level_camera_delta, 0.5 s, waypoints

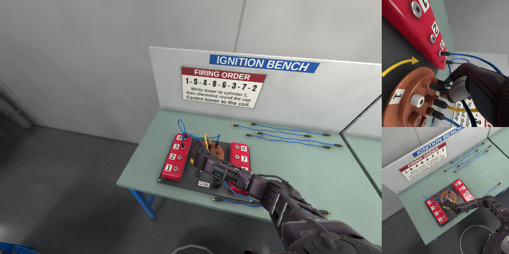R 59 625 446, 51 70 49, -72 4 69, 0, tips 9 32 104, 13 50 105, 6 38 53, -8 36 48, -18 35 43. Base. Camera 1569, 0 71 70, 100 0 0

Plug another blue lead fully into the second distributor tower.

R499499501498500499512t504489501i499508501m500499506r500498507l501499504 B500500500
